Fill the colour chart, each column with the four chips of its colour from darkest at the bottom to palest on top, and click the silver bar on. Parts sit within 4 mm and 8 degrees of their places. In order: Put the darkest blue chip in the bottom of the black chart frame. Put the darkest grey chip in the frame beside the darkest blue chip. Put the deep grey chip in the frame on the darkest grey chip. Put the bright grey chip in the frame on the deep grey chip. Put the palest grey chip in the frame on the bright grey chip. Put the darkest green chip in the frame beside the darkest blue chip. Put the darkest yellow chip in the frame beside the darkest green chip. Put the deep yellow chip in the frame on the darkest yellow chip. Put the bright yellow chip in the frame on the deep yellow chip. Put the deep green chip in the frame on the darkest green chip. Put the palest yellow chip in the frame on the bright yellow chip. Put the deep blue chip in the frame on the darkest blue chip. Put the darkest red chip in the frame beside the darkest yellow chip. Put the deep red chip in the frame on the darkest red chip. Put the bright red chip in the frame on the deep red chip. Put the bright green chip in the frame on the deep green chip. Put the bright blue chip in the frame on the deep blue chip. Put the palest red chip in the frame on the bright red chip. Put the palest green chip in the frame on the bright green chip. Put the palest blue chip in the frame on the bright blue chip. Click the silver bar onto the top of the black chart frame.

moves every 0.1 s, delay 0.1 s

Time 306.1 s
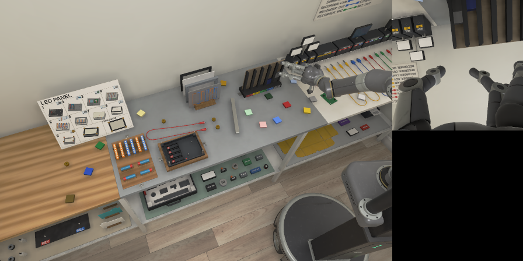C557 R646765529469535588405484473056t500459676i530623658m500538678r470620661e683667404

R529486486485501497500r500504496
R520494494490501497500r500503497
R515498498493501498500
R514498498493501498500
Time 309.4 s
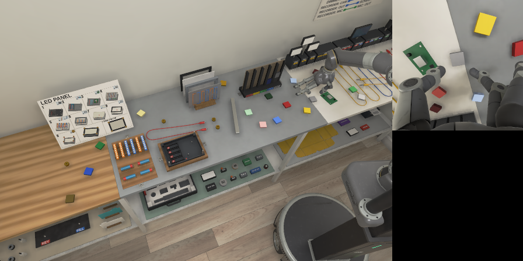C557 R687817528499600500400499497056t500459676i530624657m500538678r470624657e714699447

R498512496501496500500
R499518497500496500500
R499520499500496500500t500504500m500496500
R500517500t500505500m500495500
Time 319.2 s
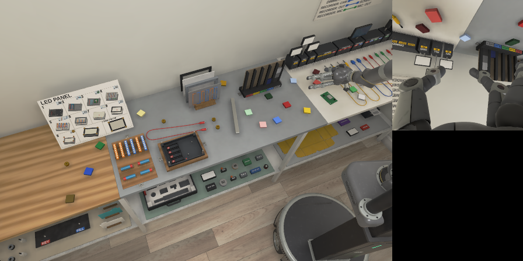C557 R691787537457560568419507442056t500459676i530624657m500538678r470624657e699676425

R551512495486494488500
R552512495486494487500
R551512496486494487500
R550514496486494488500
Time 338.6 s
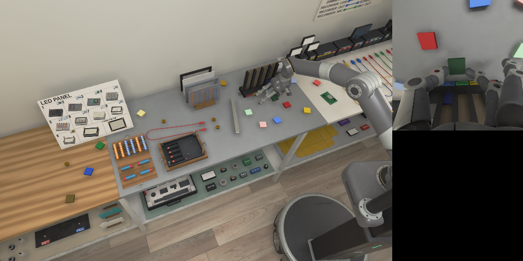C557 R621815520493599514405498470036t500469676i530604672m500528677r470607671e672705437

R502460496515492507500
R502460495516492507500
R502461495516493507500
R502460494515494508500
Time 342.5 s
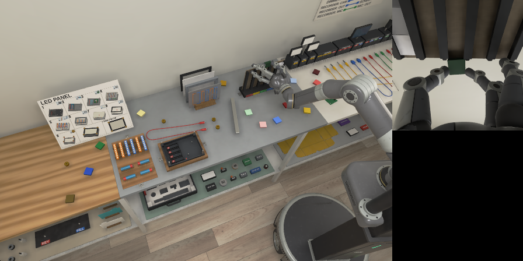C557 R607778545463494593407494463036t500469676i530600673m500527677r470607671e664703430

R500501503
R499502502499500500500
R500503501498500499500
hold
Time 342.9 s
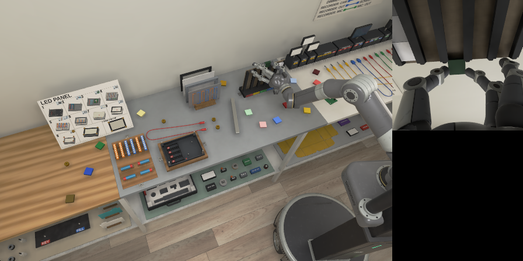C557 R607779545463495593408489463036t500469676i530600673m500528677r470607671e665703431

hold
hold
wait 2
R500502500
R500503500t500504499m500495499r500503498
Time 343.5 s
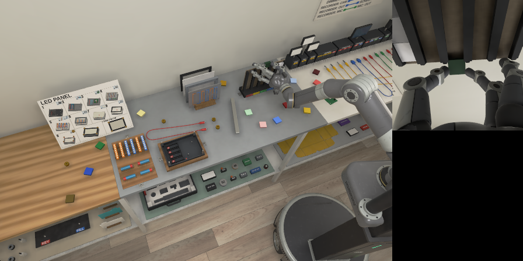C557 R607779545463496593408489462036t500469676i530600673m500528677r470607671e665703431

Rt500501500m500498500r500501499
R500501500t500499500m500501500r500501500
R500501499t500498500m500502500
R501500498t500496500m500503500
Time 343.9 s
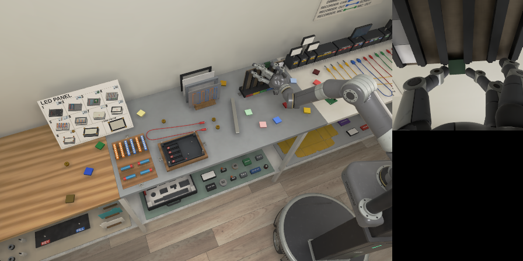C557 R607780546463496593408489462038t500468676i530600673m500529678r470606672e665704431

R507497493499500501500t500495500m500504500r500501500
R515494487497500502500t500493500i500512493m500508500r500509494
R527493483495499503500i500515491m500507500r500512491
R538495483493498504500i500515490r500511491e526471497
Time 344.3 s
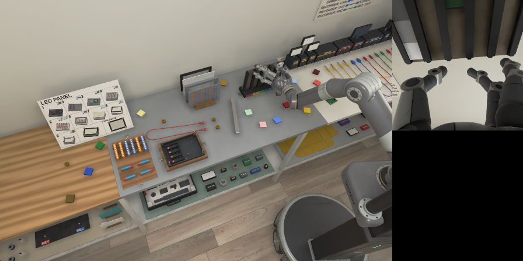C557 R611779541462498593408486462049t500462676i530606670m500535678r470611668e666700430

R546496485491498505500t500498500i500512492r500509492e532470497
R550497486489498505500i500509494m500501500r500509492
R553499487488499504500i500507495r500508493
R553499489489500504500i500504497
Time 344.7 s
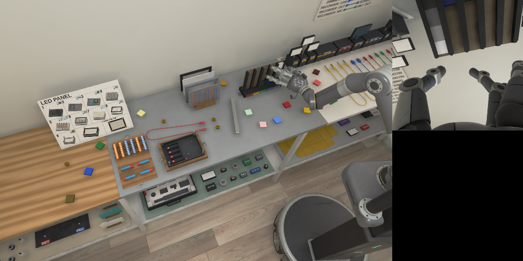C557 R632778534459509591411474463055t500460676i530622660m500538678r470618663e679687428

R553500490488501504500i500502498r500503497
R553501491488502503500r500503497
R553501491488503502500
R553501491487505502500r500507494
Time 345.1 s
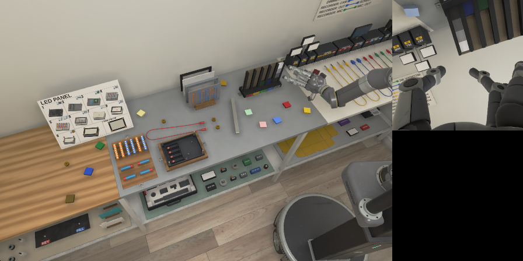C557 R655778530461523589412463470055t500460676i530624657m500538678r470618663e693677424

R553501492487507501500
R552502492487508501500r500507493
R551503493488510501500r500503497
R551503493488512501500
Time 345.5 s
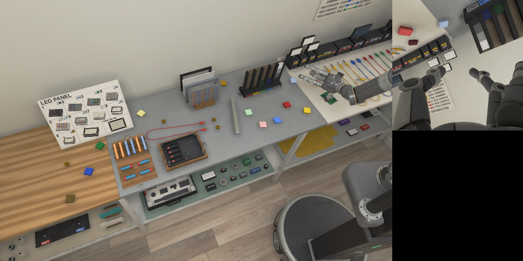C557 R678779526470539587410457488055t500460676i530624657m500538678r470623658e703668417

R549503493488513501500r500504496
R548503493488514501500
R545503494488515501500
R541503495489515501500r500503497
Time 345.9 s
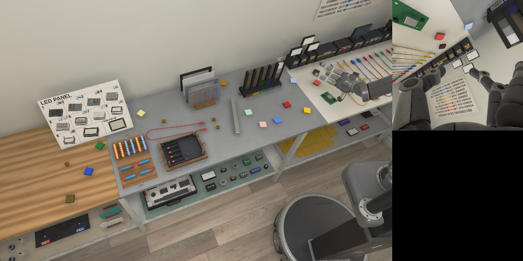C557 R700781523486553583411456513055t500460676i530624657m500538678r470622659e709664410

R539504495490516501500
R538504496490516501500
R537504496491516502500
R536504497492517502500
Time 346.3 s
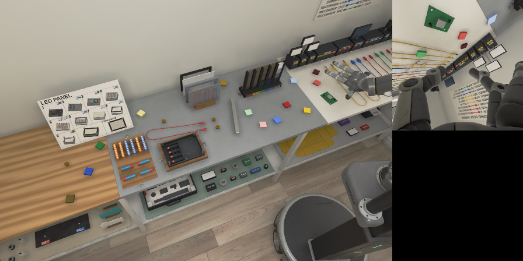C557 R718783521504565576419458540055t500460676i530624657m500538678r470621660e709662406

R534505497492517501500r500503497
R532505497492517501500
R532506497492517502500
R532506498492516502500r500503497
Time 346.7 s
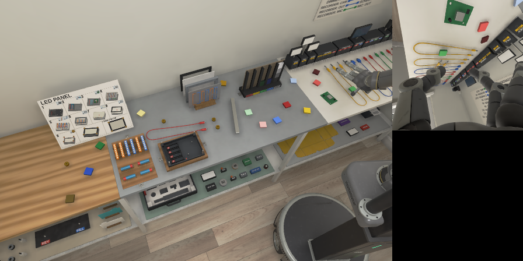C557 R733786519519574564434462564055t500460676i530624657m500538678r470620661e704663407

R531507498493516502500
R530508498493517502500
R530509498493517503500r500503497
R529511499493517503500
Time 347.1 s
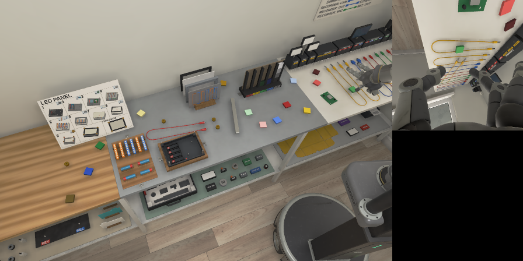C557 R747789518530582549454468583055t500460676i530624657m500538678r470619662e696668414

R526513499494515502500r500503497
R519514499496512502500r500503497
R513514499497509502500r500503497
R508512499498506501500
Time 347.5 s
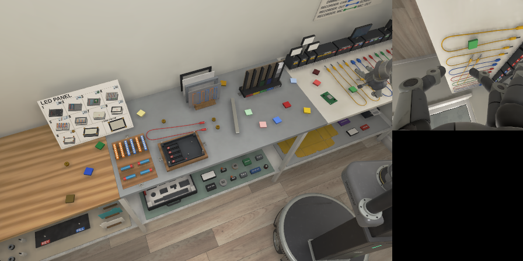C557 R758795517535587535474473593055t500460676i530624657m500538678r470616664e693676423

R503507499r500505496
Rr500506495
R500500500500500500500
Rr500505496
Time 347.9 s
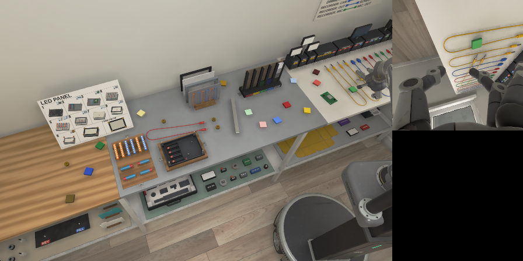C557 R759798516536587533477474594055t500460676i530624657m500538678r470618663e692679426

R500500500r500505496
Rr500505496 B500500504
Rr500504496 B500500510
B500500517
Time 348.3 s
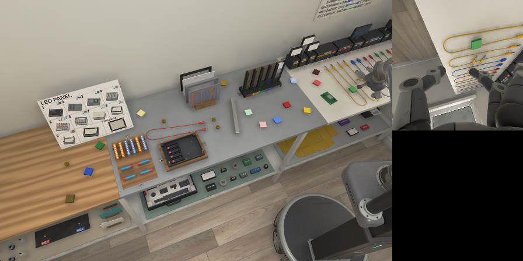C557 R758798517536587533477474594055t500460676i530624657m500538678r470623659e692679426

Rr500503497 B500500524
R499500500r500503497 B500500531
B500500538
B500500544
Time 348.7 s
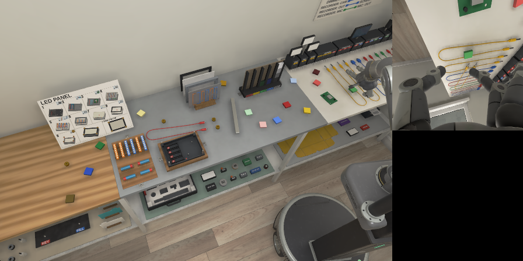C557 R744798519533587536469474592055t500460676i530624657m500538678r470621660e686679424

Rr500503497 B500500549
R499499500 B500500554
B500500560
Rr500503497 B500500565
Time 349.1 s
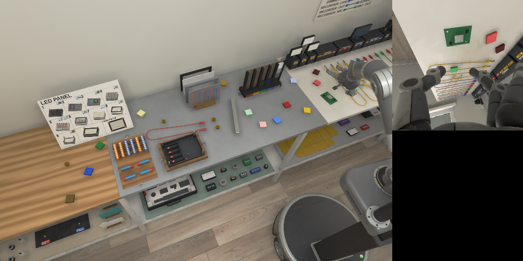C557 R716798521527587540455474586055t500460676i530624657m500538678r470619662e675679418

B500500569
R500500500r500503497 B500500573
Rr500506494 B500500576
B500500578
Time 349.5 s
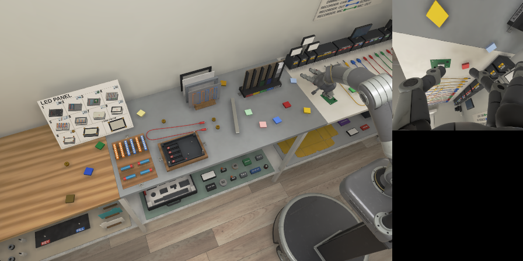C557 R679798517518587545438474574055t500460676i530624657m500538678r470618663e661679408

B500500580
B500500582
B500500583
B500500583
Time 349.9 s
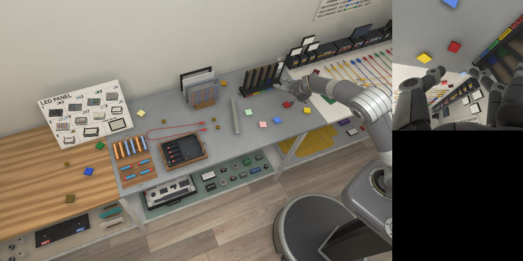C557 R638798502506587548421474556055t500460676i530624657m500538678r470619662e649679392

R500500499 B500500582
B500500581
R500500500 B500500580
B500500578
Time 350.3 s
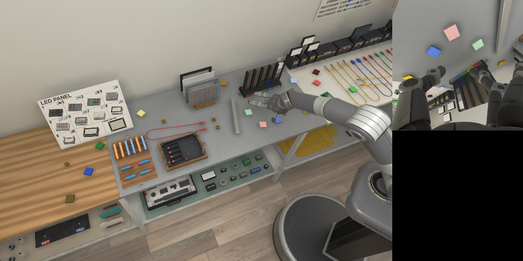C557 R602798477494587548410474535055t500460676i530624657m500538678r470619662e640679373

B500500575
B500500572
B500500568
B500500564
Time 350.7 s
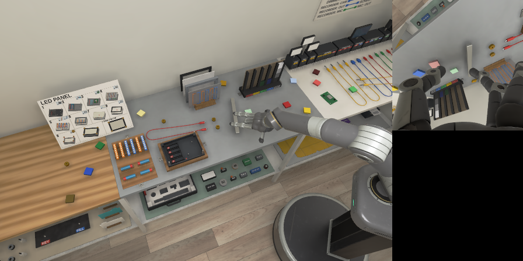C557 R576798447483587546404474513055t500460676i530624657m500538678r470619662e636679354

R501500501 B500500559
B500500553
B500500548
B500500542
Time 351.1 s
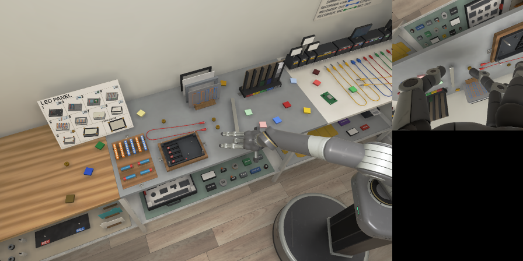C557 R561798421475587542403474496055t500460676i530624657m500538678r470619662e637679339

B500500536
R500500501 B500500529
B500500522
R500500501 B500500515
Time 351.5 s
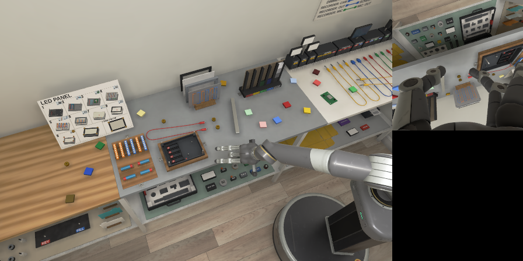C557 R555798404471587539404474486055t500460676i530624657m500538678r470619662e638679330

R501500502 B500500508
hold
hold
hold
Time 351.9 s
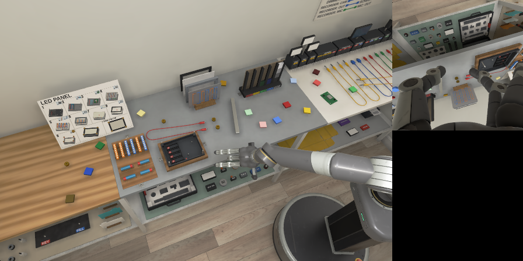C557 R554798401470587539405474484055t500460676i530624657m500538678r470619662e639679328

hold
B501500500
B505500502
B511500504
B517500507
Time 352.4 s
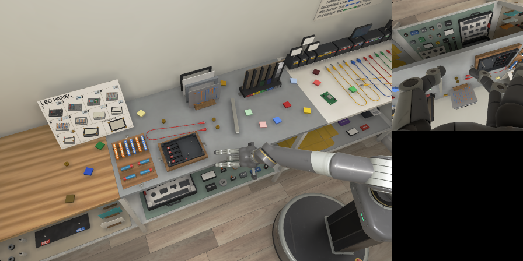C557 R553798401470587538405474484055t500460676i530624657m500538678r470619662e638679328

B523500509
B530500511
B535500513
B540501515
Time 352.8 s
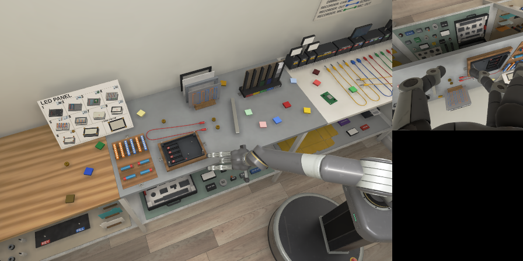C557 R542798397469587538405474482055t500460676i530624657m500538678r470619662e629679326

B545501517
B550501517
B554501519
B558501521
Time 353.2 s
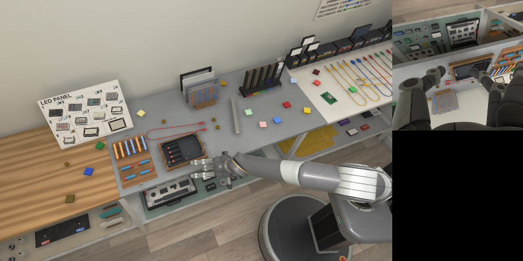C557 R520798387467587536406474477055t500460676i530624657m500538678r470619662e610679321

B561501522
B565501524
B567502525
B569502526
